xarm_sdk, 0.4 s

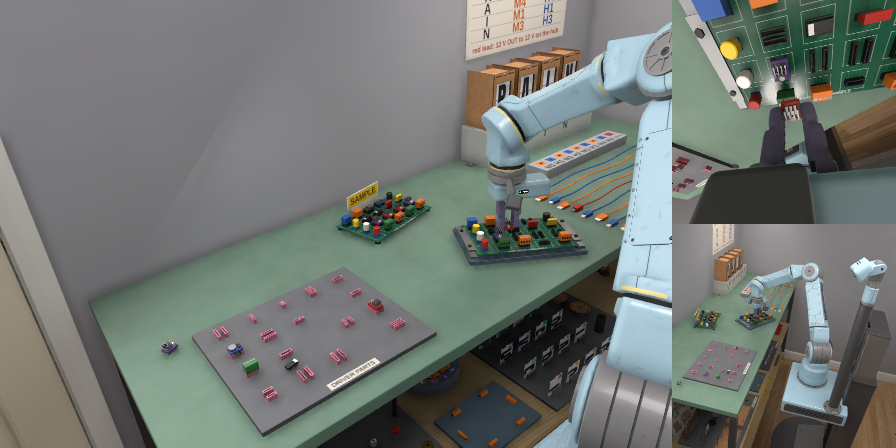R 467 -278 77, -1 0 -100, -51 -86 1, 16. Base. Camera -110 469 577, 75 -47 -47, -57 -82 -8
arm.set_servo_cartesian([466.7, -278.4, 76.9, 179.6, 0.2, -30.5])
arm.set_gripper_position(184)
base.move(0.0, 0.0, 0.0)

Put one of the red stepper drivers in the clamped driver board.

arm.set_servo_cartesian([471.0, -319.7, 57.7, 179.6, 0.1, -31.2])
arm.set_gripper_position(0)
base.move(0.0, -0.1, 0.0)
